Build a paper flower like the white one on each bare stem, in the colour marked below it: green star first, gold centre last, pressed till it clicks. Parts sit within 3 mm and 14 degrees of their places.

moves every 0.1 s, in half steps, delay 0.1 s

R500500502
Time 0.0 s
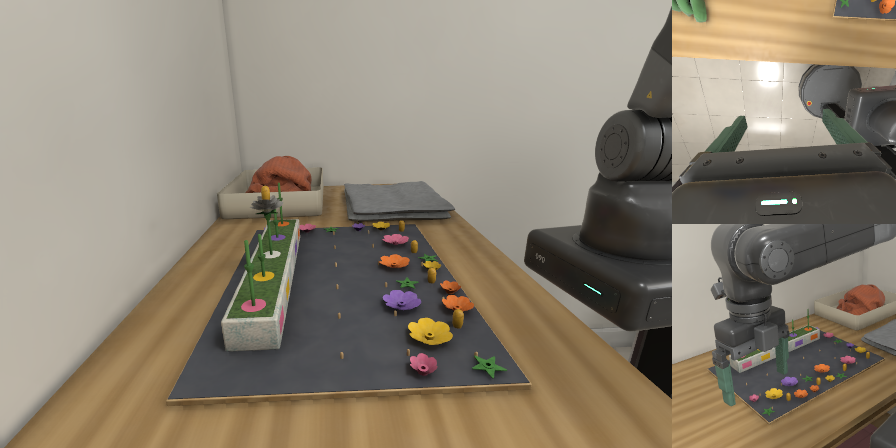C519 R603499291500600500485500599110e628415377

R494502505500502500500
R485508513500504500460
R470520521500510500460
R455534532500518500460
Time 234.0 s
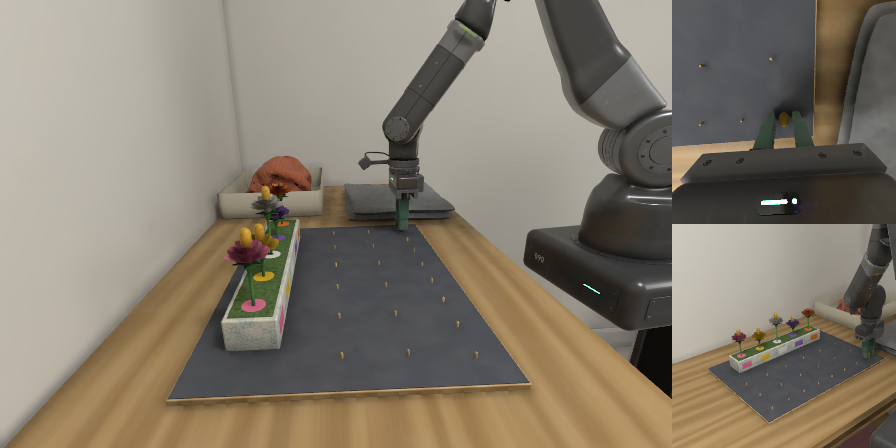C519 R537572450500600500498500600024e572433420

hold
R502496498
R502484500500500500496
R498470498
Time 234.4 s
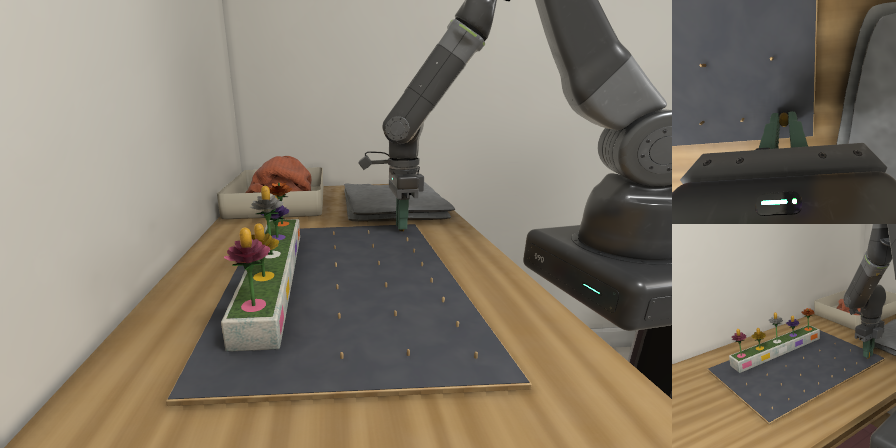C519 R537572450500600500498500600013e572432420

R480452494
R459440490
R437438485
R421442481
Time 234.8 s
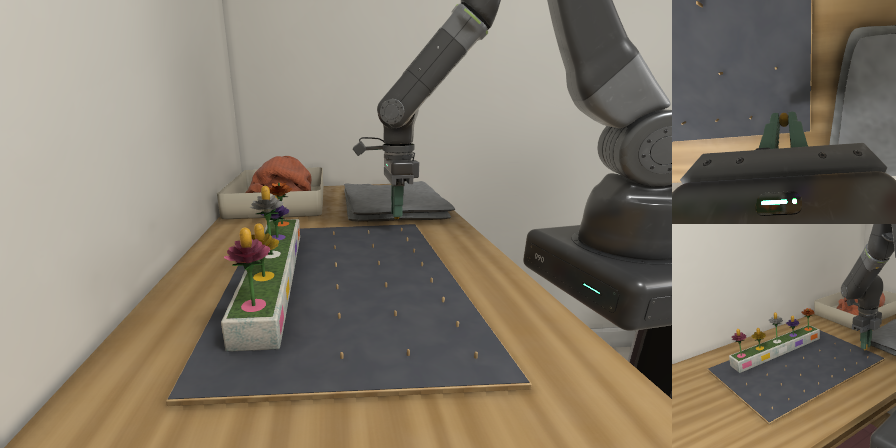C519 R532562449500600500498500600013e577429417

R412446478
R408450478
R408454478
R407456480
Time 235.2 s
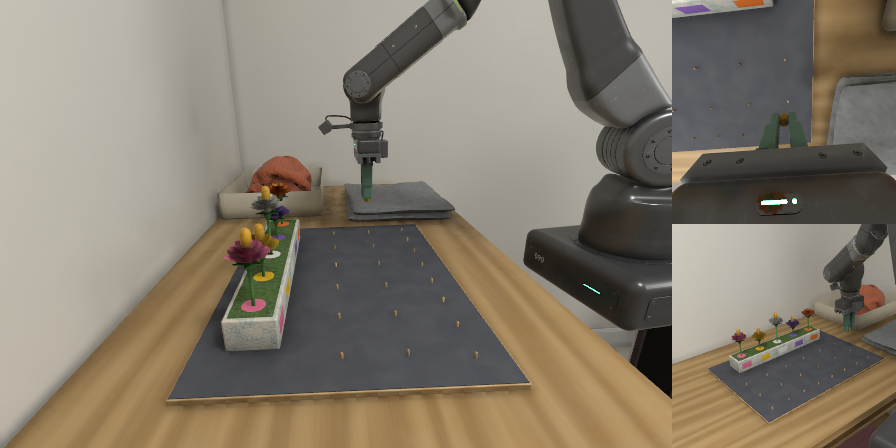C519 R513550445500600500498500600013e574430413

R405458480
R406460478
R406464478
R406466478
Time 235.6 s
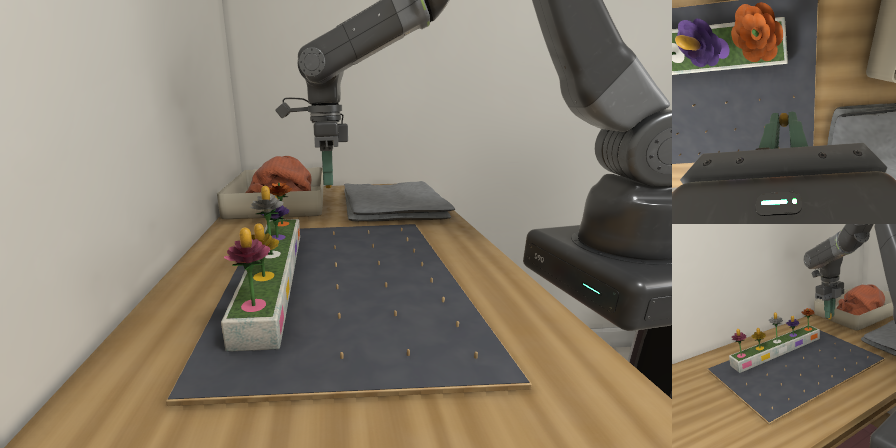C519 R492541440501600500498500600013e566435411

R412470478
R425478481
R451488488
R474498494
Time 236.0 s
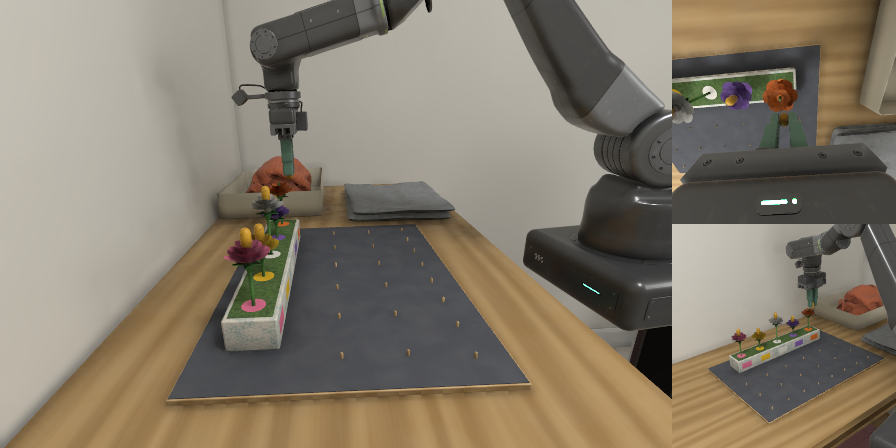C519 R472535436500600500498500600013e555444409

R490504497
R498506498
R502504500
hold
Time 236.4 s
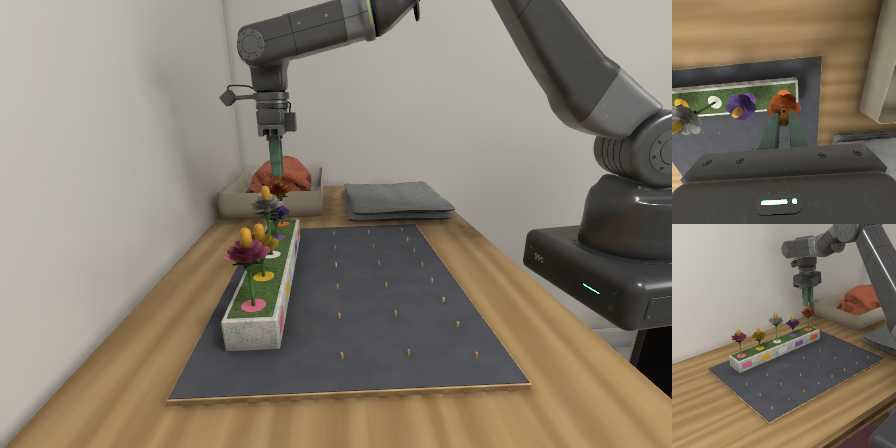C519 R468536435500600500498500600013e552447409

hold
R502498498
hold
R502502498
R502506498
R502508498
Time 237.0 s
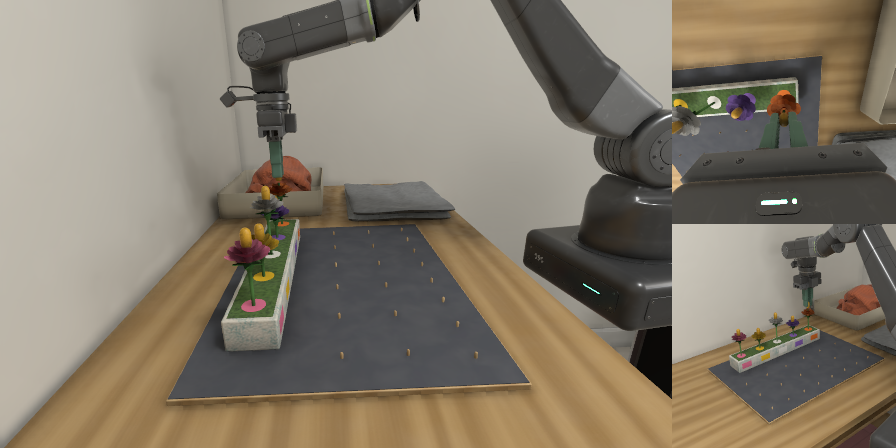C519 R469536435500600500498500600013e552447409

R502508498
R502508500
R502508500500500500510
hold
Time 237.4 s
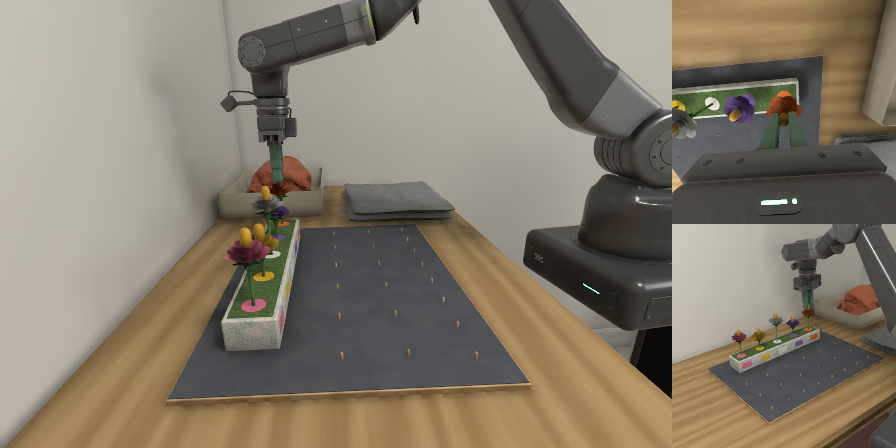C519 R468538435500600500498500600013e552448409

hold
R502498498
hold
hold
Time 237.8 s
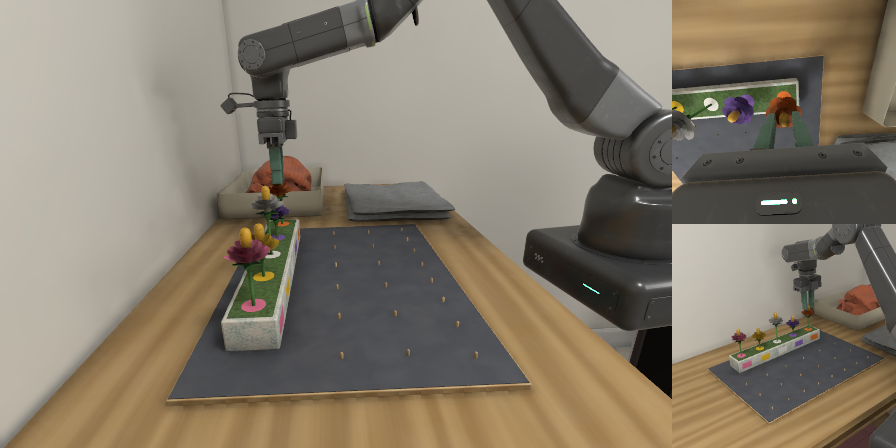C519 R468539435500600500498500600023e551448409

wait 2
R502490498
R502482498
R502476500
R502474500
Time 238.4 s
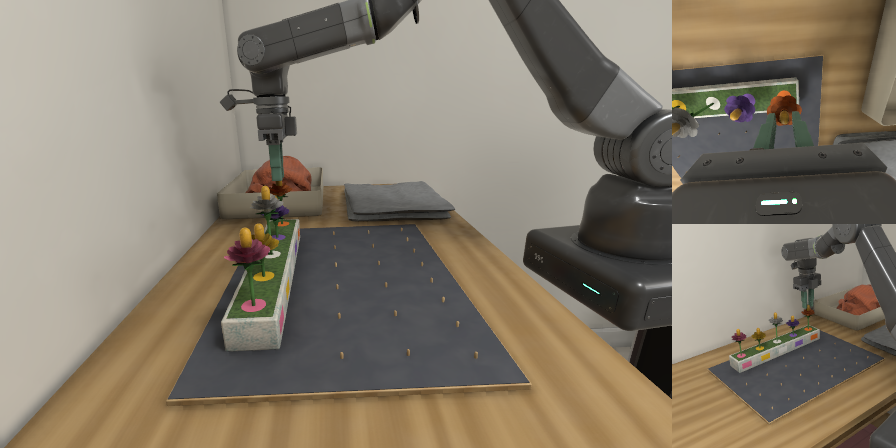C519 R468537435500600500498500600023e552447409

hold
R502494498
hold
R502498498500500500477
hold
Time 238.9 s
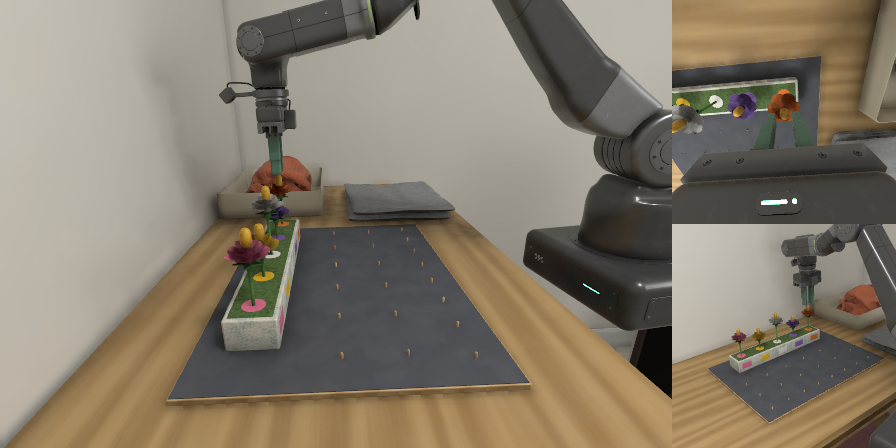C519 R468534435500600500498500600023e553447409

hold
hold
hold
hold
R502502500
